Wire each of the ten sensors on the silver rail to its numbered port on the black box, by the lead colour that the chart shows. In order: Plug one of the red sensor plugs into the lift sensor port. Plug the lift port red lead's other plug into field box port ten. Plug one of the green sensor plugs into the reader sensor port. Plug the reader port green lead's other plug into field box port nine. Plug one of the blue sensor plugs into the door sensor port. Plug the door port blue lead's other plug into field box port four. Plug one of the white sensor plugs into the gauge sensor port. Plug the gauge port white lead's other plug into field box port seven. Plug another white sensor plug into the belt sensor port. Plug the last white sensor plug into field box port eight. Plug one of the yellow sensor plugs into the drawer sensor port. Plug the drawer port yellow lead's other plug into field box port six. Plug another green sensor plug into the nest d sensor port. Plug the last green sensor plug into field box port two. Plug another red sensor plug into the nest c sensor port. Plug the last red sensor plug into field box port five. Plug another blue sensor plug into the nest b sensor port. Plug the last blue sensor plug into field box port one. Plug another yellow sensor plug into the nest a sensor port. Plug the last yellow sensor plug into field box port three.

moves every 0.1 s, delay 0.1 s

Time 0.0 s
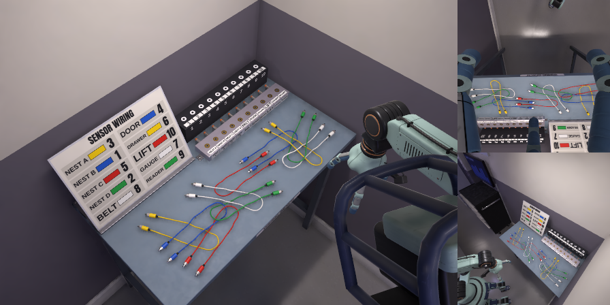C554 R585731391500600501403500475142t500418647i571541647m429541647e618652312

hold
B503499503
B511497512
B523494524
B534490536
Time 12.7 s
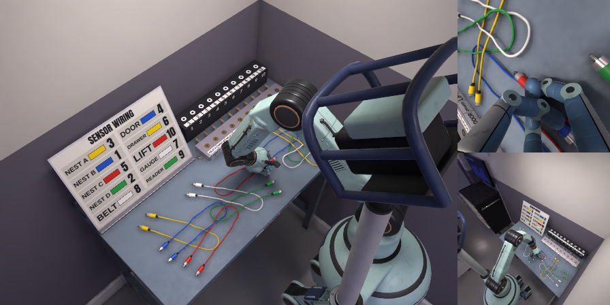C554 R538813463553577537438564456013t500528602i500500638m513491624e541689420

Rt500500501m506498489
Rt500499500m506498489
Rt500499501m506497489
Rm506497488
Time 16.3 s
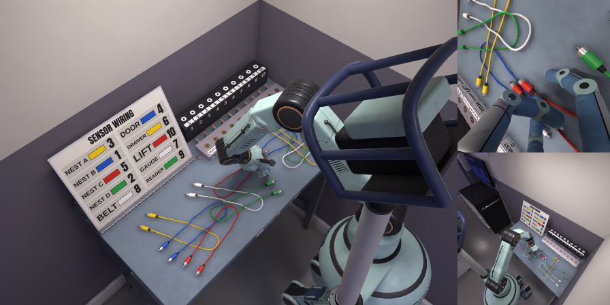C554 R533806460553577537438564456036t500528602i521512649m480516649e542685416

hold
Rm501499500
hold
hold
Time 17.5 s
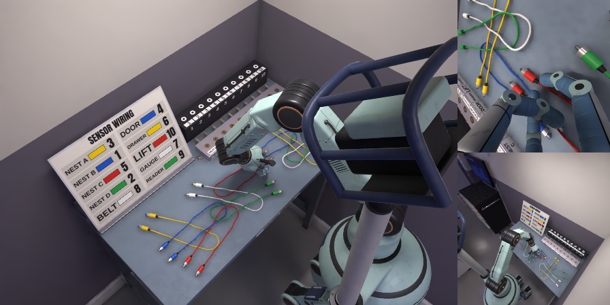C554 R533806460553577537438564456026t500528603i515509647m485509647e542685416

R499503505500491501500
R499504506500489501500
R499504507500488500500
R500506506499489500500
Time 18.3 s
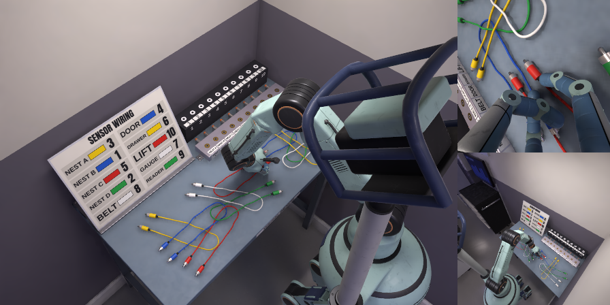C554 R532810464543577547449564443026t500528603i515509647m485509647e542685417

R501504501
hold
R501502500i500502501m500503501
Ri501503502m500505501
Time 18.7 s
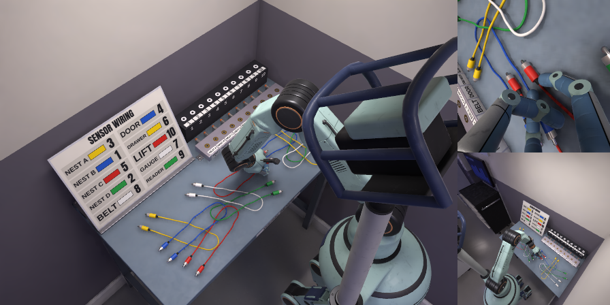C554 R532812464542577547449564442024t500528603i515507646m485507646e542686417

Ri501504502m500507501
Ri502506502m500509501
Ri503507502m499510501
Ri486494495m515495495
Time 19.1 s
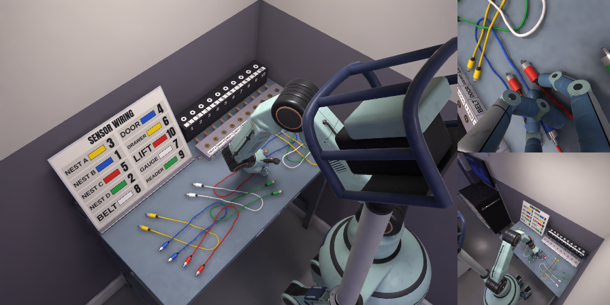C554 R532812464542577547449564443024t500528602i514508646m486508646e542686417

Ri483491490m517492491
Ri485492491m514493493
Ri489496493m511496494
Ri488499494m511499495
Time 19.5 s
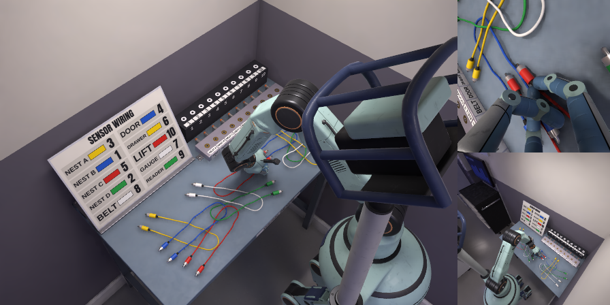C554 R532812464543577547449564442013t500528603i508502643m493503643e542687418

Ri488498494m512499494
Rm512498494
Rt500500498i487497493
hold
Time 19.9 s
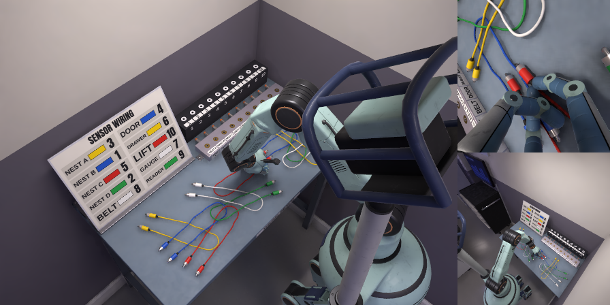C554 R532812464543577547449564442013t500528603i508502643m493503643e542687418

hold
hold
hold
hold
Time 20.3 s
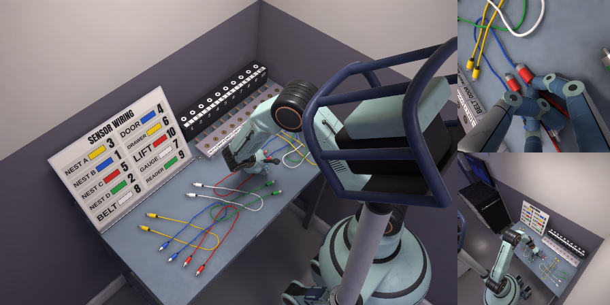C554 R532812464543577547449564442013t500528601i508502643m493502643e542686418

R500498500
R500495500
R500494500
R500494500
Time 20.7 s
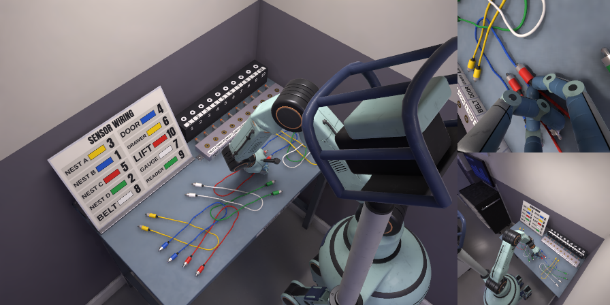C554 R532811464543577547449564442013t500528601i508502643m493502643e542686417

R500496500
hold
hold
Ri489496494m510496494
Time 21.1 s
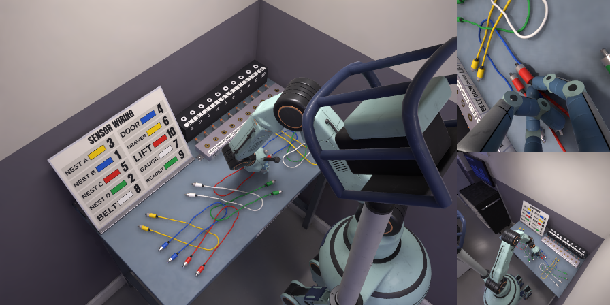C554 R532810464543577547449564442013t500528601i508502643m493502643e543685417

Ri484494489m515493489
Rt500500501
Rm515496490
Rt500500502i485499491
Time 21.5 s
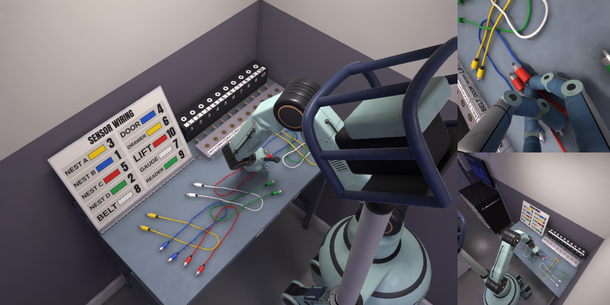C554 R532810464543577547449564442012t500528601i507498642m493499642e543685417

Rm515498491
hold
hold
hold
R499487501
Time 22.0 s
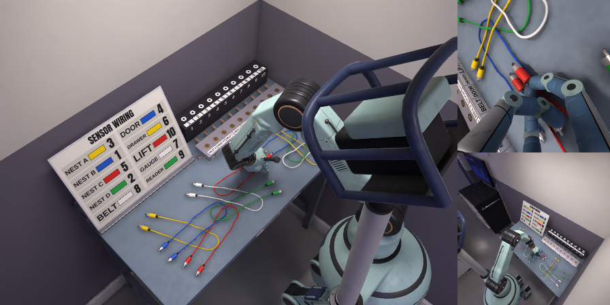C554 R532810464543577547449564442012t500528603i507498642m493499641e543685417

R497474501
R496465500
R496460500501499500500
R495451500502496499500
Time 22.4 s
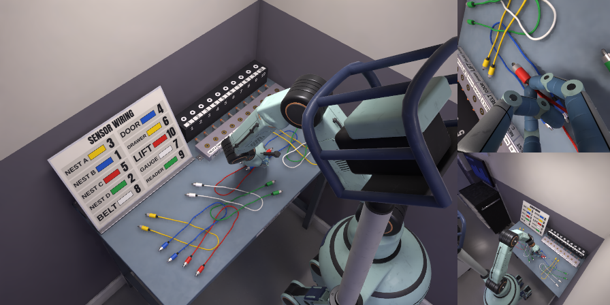C554 R531800464542577547449564442012t500528603i507498642m493499641e548679414

R495443500504494498500
R495438500505492497500
R494436500506491497500
R493436500507490497500
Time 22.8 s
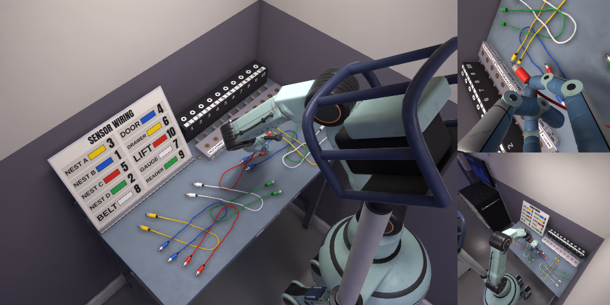C554 R529775465539574555455567441012t500528603i507498642m493499641e560667406

R493436500507489496500
R493436500507488496500
R493435500508488496500
R493435500508489496500
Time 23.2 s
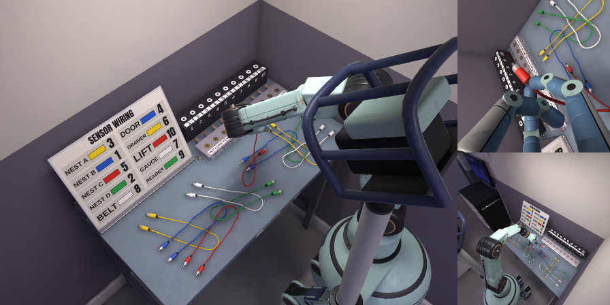C554 R526747465532566568468575442012t500528603i507498642m493499641e575658397

R494436500508489497500
R495435501508488497500
R496435500507488496500
R496435500507490496500
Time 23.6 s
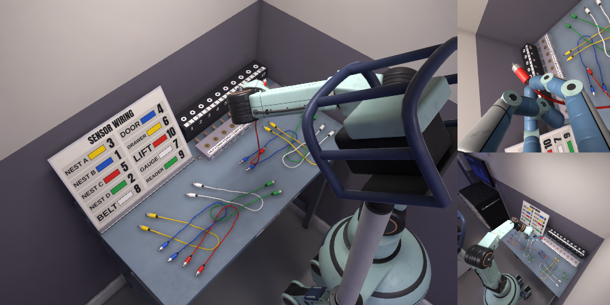C554 R523718465521557580481582447012t500528603i507498642m493499641e588653391

R495435499507491497500
R495436496505493498500
R494436492504494499500
R493441490503495499500
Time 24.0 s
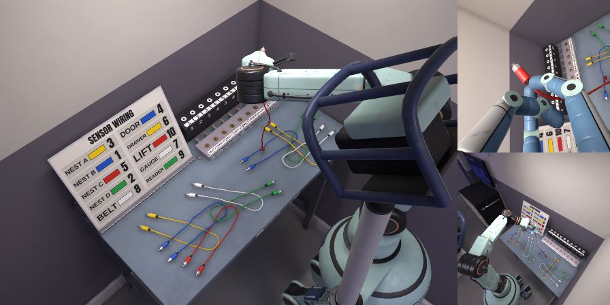C554 R522692464513549586491587452012t500528603i507498642m493499641e598652388

R492445488503496499500
R492454488
R492463488
R491473487
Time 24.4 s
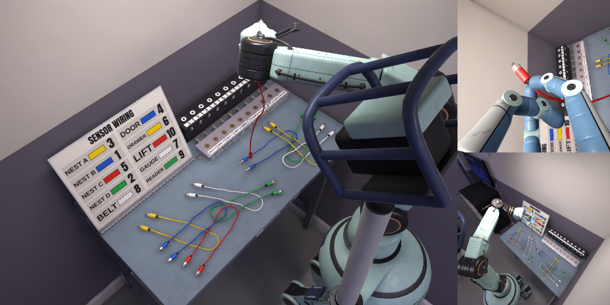C554 R519665459508546588495589454012t500528603i507498641m494499641e598652388

R491481487
R492489487
R492495487
R492498486
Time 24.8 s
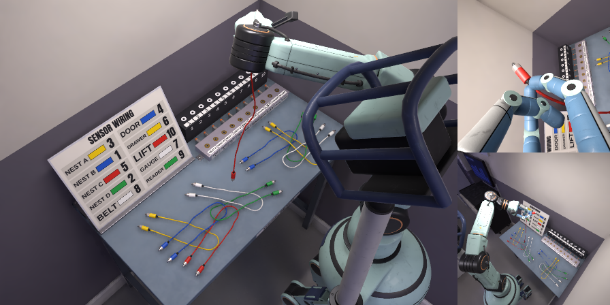C554 R515655453508546589495589454012t500528603i507498641m494499641e593653389

R492499486
R495500491
hold
hold
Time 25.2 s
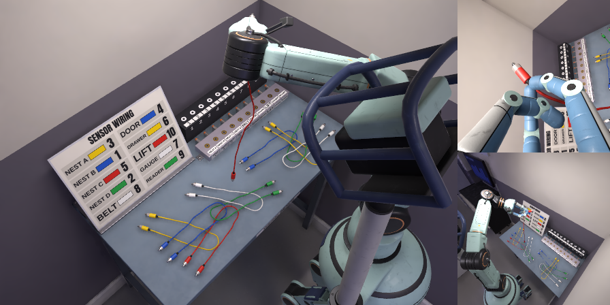C554 R512655447508545589495589455012t500528603i507498641m494499641e590653388

hold
hold
hold
hold
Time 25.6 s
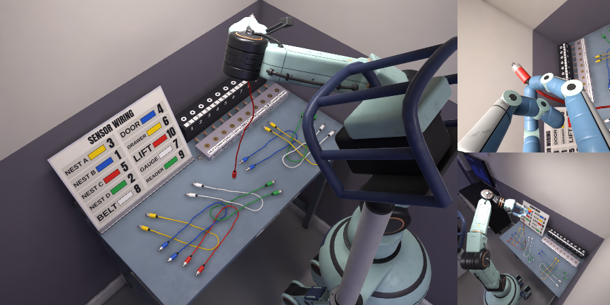C554 R512655448508545589495589455012t500528603i507498641m494499641e590653388

hold
hold
hold
hold
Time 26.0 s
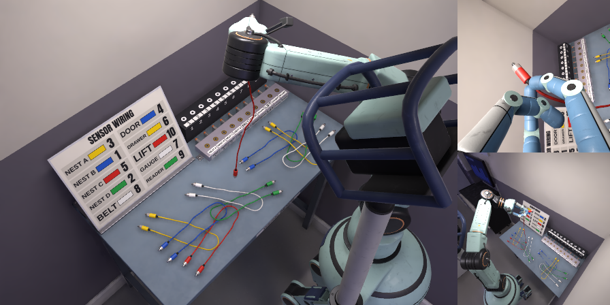C554 R512655448508545589495589455012t500528603i507498641m494499641e590653388

hold
hold
hold
hold
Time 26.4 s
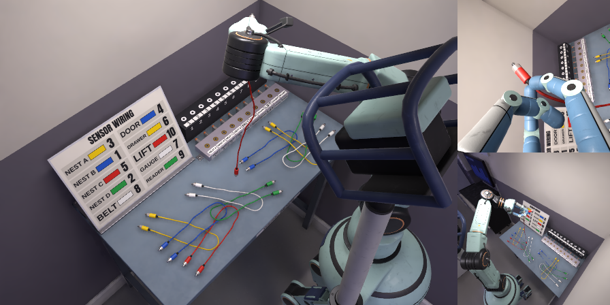C554 R512655448508545589495589455012t500528603i507498641m494499641e590653388

hold
hold
hold
hold
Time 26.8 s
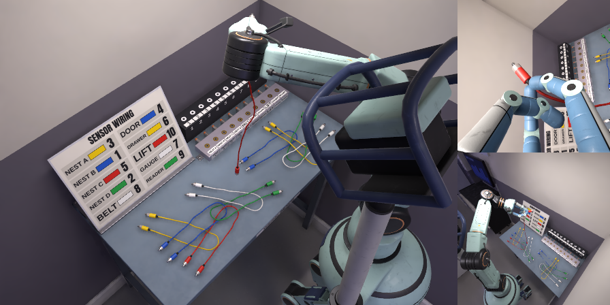C554 R512655448508545589495589455011t500528603i507498641m494499641e590653388

hold
hold
hold
hold
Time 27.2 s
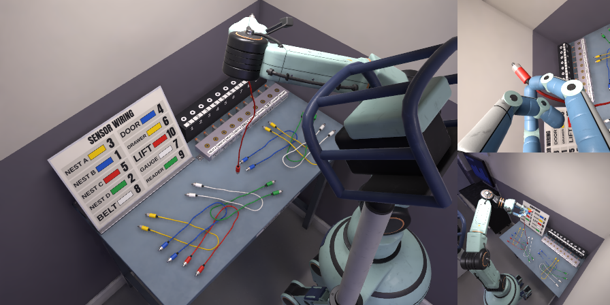C554 R512655448508545589495589455011t500528603i506498641m494499641e590653388

hold
hold
hold
hold
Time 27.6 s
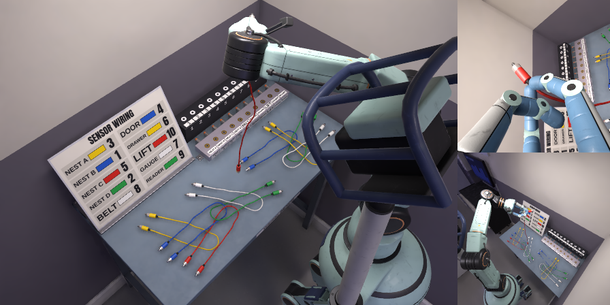C554 R512655448508545589495589455011t500528603i506498641m494499641e590653388

hold
hold
hold
hold
